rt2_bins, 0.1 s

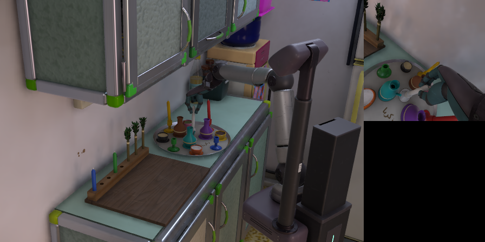R 647 10 153, 2 -1 -100, 86 50 1, 6, tips 15 35 124, 24 56 125, 6 56 125, -10 43 56, -22 41 51. Base. Camera -867 1236 976, 72 -55 -41, -60 -80 3

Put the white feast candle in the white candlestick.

0 128 128 128 128 128 128 255 127 122 130 129 131 129 128 131 129 128 128 128 128 128 128 128 128 128
